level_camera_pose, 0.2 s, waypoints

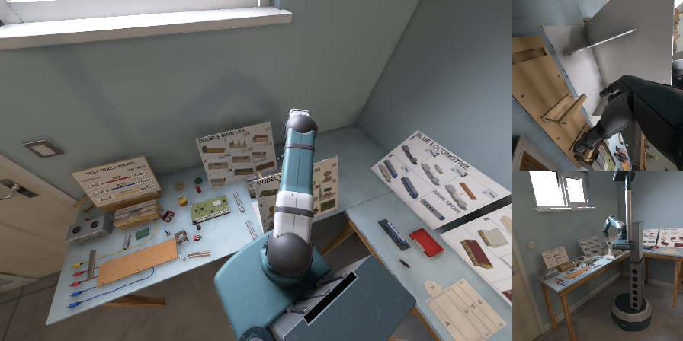R 154 729 610, -45 88 -13, 41 8 -91, 72, tips 15 -12 123, 15 106 123, 6 44 74. Base. Camera 858, 0 78 62, 100 0 0
R539682403455588487541508409072t500500500i500500500m500500500 B500500500

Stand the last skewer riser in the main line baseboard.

R537679403450586489550518415072i501500500
